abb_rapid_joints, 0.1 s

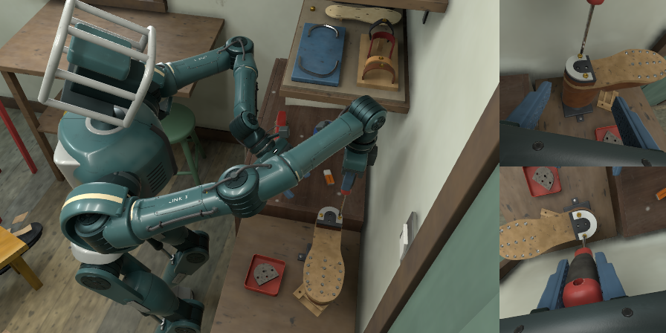R joints 108 -1 -91 31 -79 107 -134, 590 -63 374, -3 -1 -100, 22 97 -2, 32. L joints 92 35 -93 124 -141 62 72, 481 -3 281, 69 -44 -57, -54 -84 0, 76. Torso joints 390. Base. Camera 367 -731 1186, -1 65 -76, 100 2 0
T_ROB_R: MoveAbsJ [108.2,-1.3,-90.7,30.7,-79.2,106.8,-133.7], vmax, fine, tool0;
T_ROB_R: g_MoveTo 31.8;
T_ROB_L: MoveAbsJ [92.3,34.7,-93.2,124.4,-140.5,61.6,71.6], vmax, fine, tool0;
T_ROB_L: g_MoveTo 76.5;
Set_torso [389.5];
Set_base [0.0,0.0,0.0];

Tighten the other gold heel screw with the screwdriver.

T_ROB_R: MoveAbsJ [108.2,-1.4,-90.6,31.2,-80.2,107.0,-151.3], vmax, fine, tool0;
T_ROB_R: g_MoveTo 0.0;
